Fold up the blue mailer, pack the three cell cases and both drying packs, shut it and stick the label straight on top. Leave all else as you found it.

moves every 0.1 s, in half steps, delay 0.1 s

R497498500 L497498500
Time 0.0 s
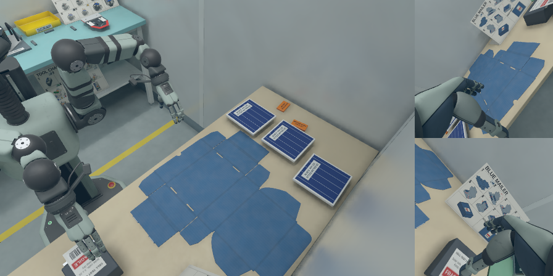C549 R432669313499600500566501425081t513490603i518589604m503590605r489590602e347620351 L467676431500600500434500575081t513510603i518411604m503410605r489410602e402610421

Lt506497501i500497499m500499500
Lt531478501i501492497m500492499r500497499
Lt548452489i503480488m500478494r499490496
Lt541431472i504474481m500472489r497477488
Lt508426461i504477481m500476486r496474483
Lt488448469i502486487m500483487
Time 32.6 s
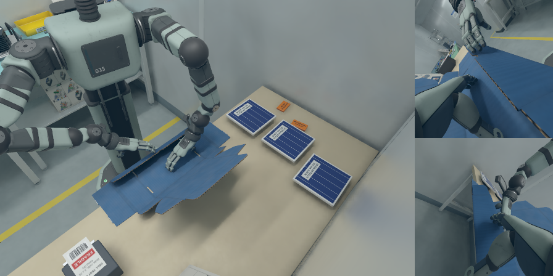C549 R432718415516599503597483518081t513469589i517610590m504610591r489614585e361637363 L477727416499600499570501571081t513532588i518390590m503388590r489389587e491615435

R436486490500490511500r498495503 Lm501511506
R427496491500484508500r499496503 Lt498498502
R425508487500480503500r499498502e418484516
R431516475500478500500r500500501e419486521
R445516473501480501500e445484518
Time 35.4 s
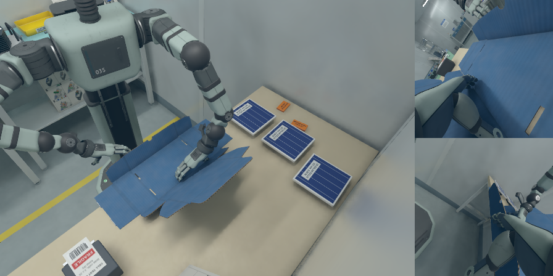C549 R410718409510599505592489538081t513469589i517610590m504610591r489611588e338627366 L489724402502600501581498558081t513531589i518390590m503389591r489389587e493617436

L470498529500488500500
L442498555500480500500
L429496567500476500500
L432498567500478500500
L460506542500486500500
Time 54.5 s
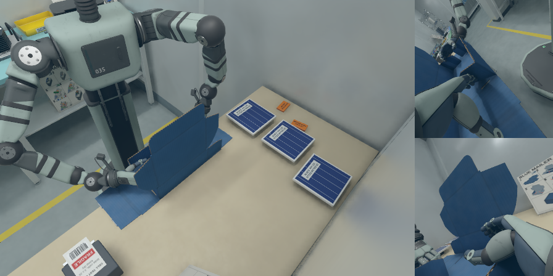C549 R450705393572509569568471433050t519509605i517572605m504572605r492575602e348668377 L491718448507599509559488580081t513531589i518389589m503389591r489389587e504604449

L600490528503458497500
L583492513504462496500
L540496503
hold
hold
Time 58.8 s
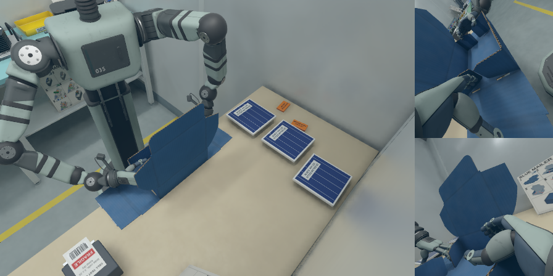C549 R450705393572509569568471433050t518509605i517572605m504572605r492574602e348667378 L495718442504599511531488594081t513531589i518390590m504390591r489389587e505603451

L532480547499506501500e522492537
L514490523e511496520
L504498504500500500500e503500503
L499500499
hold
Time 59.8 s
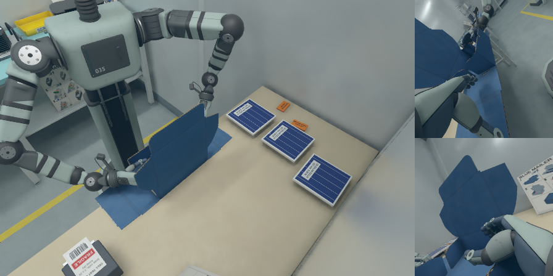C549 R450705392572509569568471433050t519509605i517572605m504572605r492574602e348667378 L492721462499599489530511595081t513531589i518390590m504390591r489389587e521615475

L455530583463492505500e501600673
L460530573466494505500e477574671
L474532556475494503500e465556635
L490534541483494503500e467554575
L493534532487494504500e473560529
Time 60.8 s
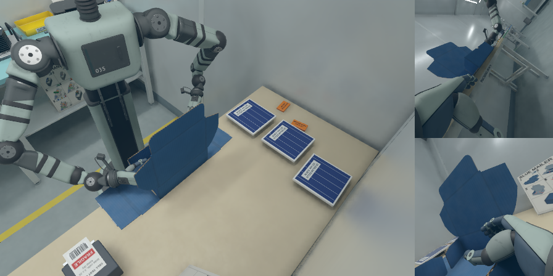C549 R450705393572509569568471433050t519509605i517572605m504572605r492574602e348667377 L483742486497585447512553584081t513531589i518390590m504390591r489389587e511657526

L548524481479480507500e446540539
L560496472477478505500e457522536
L543468481489488503500e496480527
L518446490500502500500e532440516
L511440492507512499500
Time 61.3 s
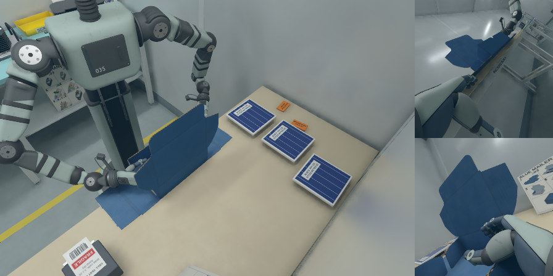C549 R450705393572509569568471433050t519509605i517572605m504572605r492574602e348667377 L494742482501577436499564577081t513531589i518390590m504390591r489389587e500664536

L513444487513516499500
L519444479514518500500m499499500
L520444472514520500500
L520442466516522499500
R494524506503500494500r499499500 L517440461516524496500m499499500
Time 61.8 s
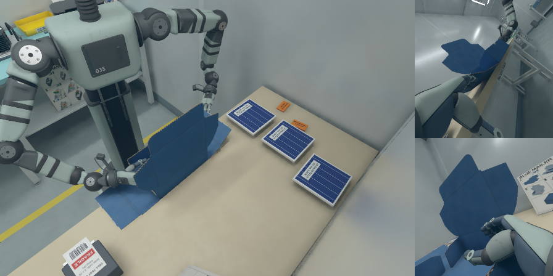C549 R450705392572509569568471433050t519509605i517572605m504572605r492574602e348667377 L498727478492583445512555582081t513531589i518390590m503390591r489389587e511640538

R494516506492500483500t494497500i500501500m499501500 L515440452516524496500
R493510507480500472500t494496500i500502500m499502500r499500500 L512440446518526496500
R493510507486500474500t494495500i500503500m500503500r498501500 L510440439518526496500m500499499
R494514506496500484500t494495499 L505442436520526495500m501499499
Rt493494499r498501500 L489446438520528495500m501499499
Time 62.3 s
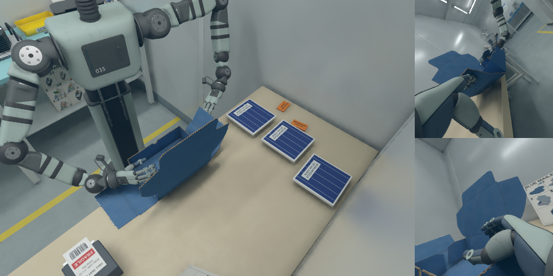C549 R449704393573508568564456437054t520508605i517574605m503574605r490575602e350670379 L502711464485591461535541584081t513531589i518391590m503389591r489389587e510621541

Rt491494499 L475452440520530492500
R496518504t490493499r499501500 L465460439520532489500i500498499m500501500
R496520504504500496500t489493499 L462468439518530490500t500499502i500500501m500502502r501502502
R499526501517500509500t488493498 L465478442514522492500t500498502m500501501
R499530501528500520500t487494498r500500501 L469486449510514493500t500494504i500504502m500503501r500505504
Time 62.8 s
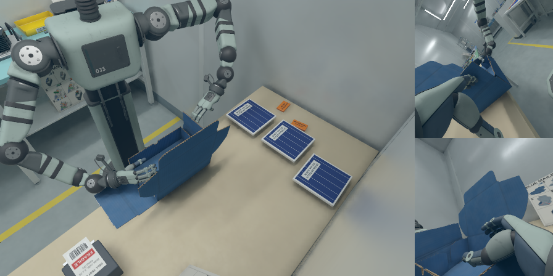C549 R450704393572509569565458437057t518505605i518575605m504575605r489576602e350670379 L495700449486597482561523576081t512531590i518392592m503390592r489390588e514625537

R497530500523502514500t487495498 L471490453506512494500t500487508i499508504m500506502
Rt491496498r497501500 L473494456504510496500t501480511i499511505m500508503
R494526494508502500500t500501500i500498500m499499500r495501500 L482498470t501481509i499509504m500505503
Rt503507501i500496500m499498500 Lt501485506i499506503m500503502
Rt503512500i500494500m499497500r495502500 Lt500492503i500503502m500501502
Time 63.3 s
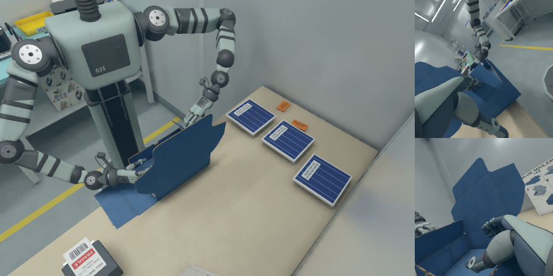C549 R450704394572509569568469434058t510503604i517574605m504574605r494573603e349667377 L489698440488598487568518572081t513509602i517405598m504400595r490395592e519634526

Rt501508500i500496500 L499504496t499519491i501489495m500493499r500498499
Rt499502499i500499500m499499500 Lm500491498
Rt498495500i500503500m499500500 Lt500516492i500493497m499493499r500499500
Rt498494500m499501500 L490508487t500504498i500497499m499498500r500503503e501516490
Rt498493500i500503500 L479512473503500500500t500494504i500503502m499501501r500507505e504530476
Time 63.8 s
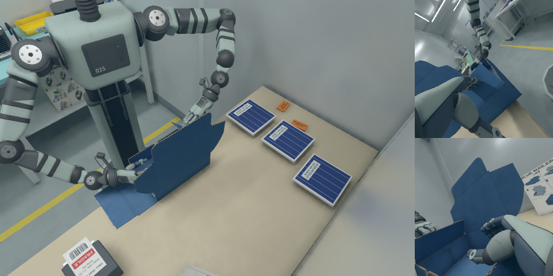C549 R450705394572509569568469433045t515514605i517570605m504573605r494572603e349668377 L489698440488598487568518572081t513524595i518397595m504396596r489394592e519634526

Ri500502500 L473516467t500487506i500507503m500503500
Rt498495499 L476520470t501480508i500511505m500504501r500504503
Ri500501500 L483520474t501482506i500509504m500503501
Rt497496499m499501500 L490516479t501484504i499508503m500503502r500501501
Ri500501500 L493518479504498499500t500491501i499505502m500503502r500502501
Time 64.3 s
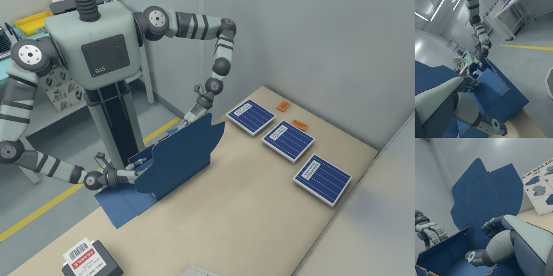C549 R450705394572509569568469433053t515508605i518573605m504574605r494572603e349668377 L484701433488598487568517572081t513504604i518407600m503403598r490401597e520641520

L489526477507498496500t500490501i499506502m500504502r500503502
L487532482507500493500t500495500i499505502m500504502r500504502
Rt498498500 L490536487509500492500t500492501i499507503m500505503r500505503
L493534490509500492500t500490502i500510505m500510505r500506503
L496534493511500492500t500485501i500514505m500515505r500508502
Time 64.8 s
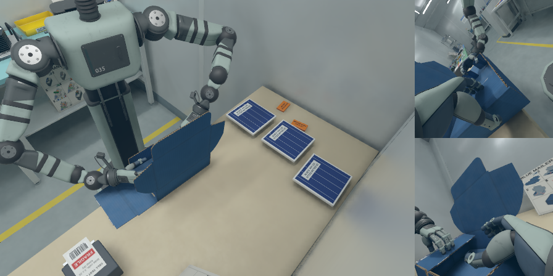C549 R450705394572509569568469433055t515506604i518574605m504575605r494572603e349668377 L481708429493599492568510573065t513490606i517417604m504409602r490406600e520646513

L500532497511500492500t500487499i500514503m500514503r500510501
L503528500509500492500t500493498i500510500m500509500r500511501e496518484
L504526501509500492500i500505499r500510500
L504524501510500493500t501485494i501512498m500514498r500508500
L504520501509500494500t500494499i500505500m500505500r499500500
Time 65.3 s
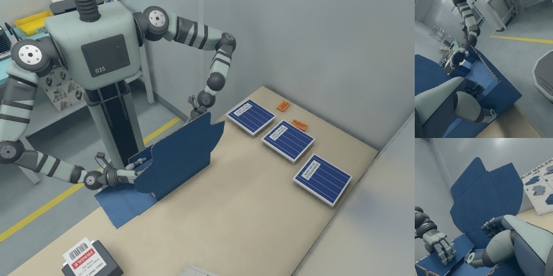C549 R450705394572509569568469433056t515506605i518574605m504575605r494572603e348668377 L482715430500600500568500573039t513479605i517430606m504426605r490422602e520650508

L504518504507500493500t500501502i500499501m500497501r500496500
L501516501t500504502i500496501
Rr498503499 L503510500504500499500t500499501i500503499m500501500r500504500
R499514493t498498500i500501500 L504508499t500497500i500505499m500503500r500504500
R499502493 L504508499503500497500t500499500i500497500m500501500r500501500
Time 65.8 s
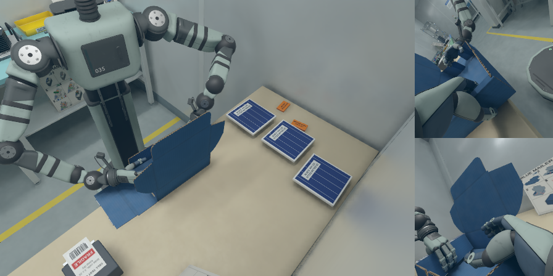C549 R449705394572509569568470433056t515506605i518574605m504575605r495572602e348668377 L482718431504600505568494573035t513477606i517431606m504428606r489422602e520651506

R500488492t498495500i500503500m499503500r497506500 L504508501t499505499i501489499m500502500r500501500
R499474496t499498500i500501500m499500500r498505500 L504506504t499504499m500505500r500505500
R499468501t499496500i500503500m500503500r498506500 L503502509501500499500t500495498i500495499m500501499r500508500
R497470506t499494500i500506500m500506500r498507500 L503502511t501482495i500506500m500503499
R499480504t500494500i500506500r498506500 L503502509t503473491i500513501m500506499
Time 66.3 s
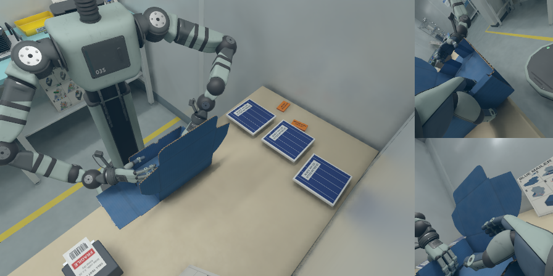C549 R450700392572507569568472432062t513502605i518576605m503577605r492577602e346665376 L484719431505600506568492573039t513478605i518422605m504431605r489428602e520651506

L503504506501500499500t503473489i500516500m500511498r500502500
Lt501483493m500511498r500501500
L499500501t500487495i499511498m500514497r500503500
Li500510498m500512497r500505500
Lt500487495i500510497m500512497r500506500
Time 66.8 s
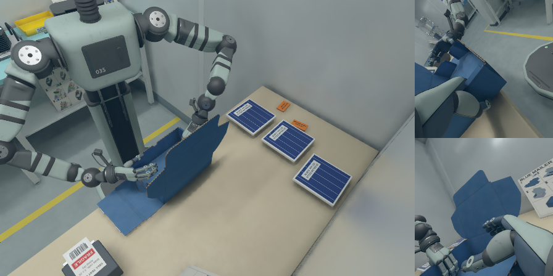C549 R450698393572507569568472432074t513496605i518583605m503583605r490583602e346663375 L485720433506600507568490573007t514458600i517438605m503438604r489432602e520651506

Lt500486494m501511497r500505500
Lt501485493i500508498m501511497r500504500
Lt501484492i500508498r500503500
Li500509498m500512496
Lt500484492r500502500
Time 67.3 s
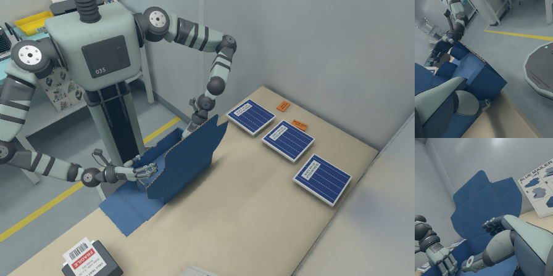C549 R450698393572507569568472432074t513496605i518583605m503583605r490583602e346663375 L485720433506600507568490573005t514457601i518440605m504440605r490439602e520651506

Lt500483492
Li500510497m501513495r500502500
Lt500482491r500505499
R497498503 L500500503
hold
L500500503
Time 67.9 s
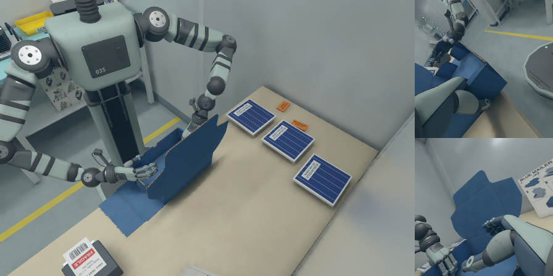C549 R449698393572507569568472432074t513496605i518583605m503583605r490583602e346663375 L485720433506600507568491573004t513457602i518441604m504441605r489441602e520651506

hold
hold
R479496487t500497500i500503500m500503500r500503500 L500500503487500513500t499484493m500512496
R461492474t500498500i500502500m500502500r500502500e469486503 L501500504474500525500t498487494i499507498m500511496
R455490471t500495499i500504499m500505500r500505500e465484504 L503500506469498528500t498489495i500505499
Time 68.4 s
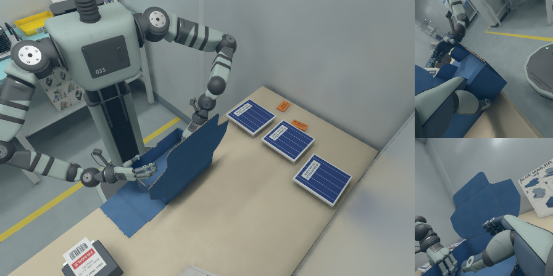C549 R448698392572507569568472432076t513495605i518584605m503583605r490584602e344663375 L484720433502600504569496573004t513458603i518441604m504442605r489442602e520650509

R455492471t500498500i500501500m500502501r500502500 L501502504469500525500t498490496i500504500
R456492470t499495498i500504499m500504500r500504500 L503512503480500517500t499490496i500502500m500509496
R458492469t499498499i500501500m500501500r499500500 L501520501t499490496i500501500m500508497
R456492467t499495498i500503499m500503499r500503499 L501528501t499490496m501507497r500501500
R459492470t500494497i500506497m500506497r500506497 L500534503t502486494m500502499r500502500
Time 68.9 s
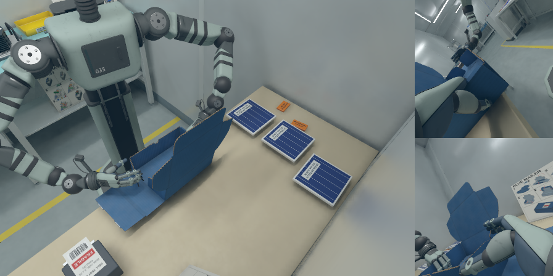C549 R437695384572507569568472432081t513491604i518588605m503588605r490589602e336657376 L484720433485598484567522571005t512460604i518442605m503443605r489443602e518649518

R476496481t500491496i500509495m500509496r500509495 L500534503t502487494
Rm500507496r500507496
R503500497t500496498i500506496r500504498 Lt501488495
Ri500504497
Ri500503497
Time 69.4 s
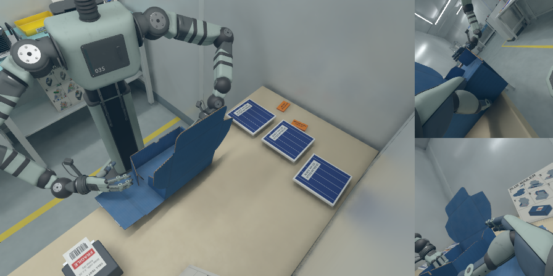C549 R430694380572507569568471432081t513482599i518594602m503597601r489598597e333655376 L485721432484597482567524571005t513459604i518441605m503442605r489442602e518649518

Ri500503497
Ri500503497
Ri500503497
R504500496i500503497
R506500494i500503497
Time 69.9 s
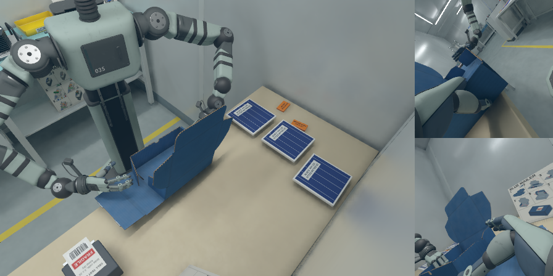C549 R430694380572507569568471432081t513481599i517594602m503598600r489598597e332655376 L485721432484597482567524571005t513459604i518441605m503442605r489442602e518649518

Ri500503497
R503502497 Li500501500
Ri501503497 Lr500502499
Ri501503497
R499502496491492503500i500504497m500501500 L499524501
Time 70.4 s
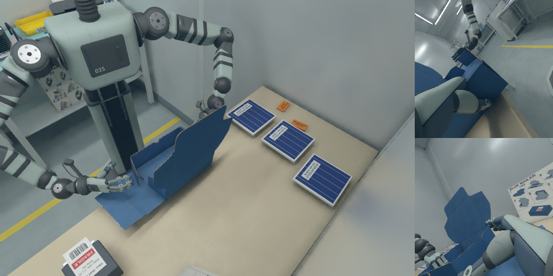C549 R431694379572507569568471432081t513481599i517594602m503598600r489598597e333655376 L485721432484597482567524571005t513459604i518441605m503442605r489442602e518649518

R489504489466476508500t499498499i500505496m500502499r500502499 L499510501
R480506483446464514500t500499499i500503497m500501500r500501500 L496500501507500496500
R476506484440458516500t499497498i500508495m500503498r500503498 L493500501516500487500e502506487
R475506488439456515500t500501500i500503497m500499500r500499500 L491502503521500479500
R473504490438456514500t500497498i500508495m500503498r500503498 L490504507524502476500
